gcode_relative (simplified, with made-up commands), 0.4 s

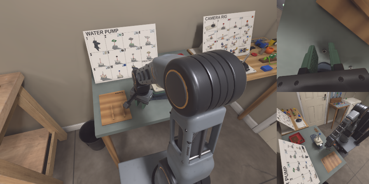R 409 32 33, 0 0 -100, 69 72 0, 26. Base. Head -14 49. Camera 15 147 590, 64 -16 -75, -25 -97 0

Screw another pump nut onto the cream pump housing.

G91 G1 X0.9 Y-0.8 Z-16.6 A0.0 B-0.1 C0.6 S26.4
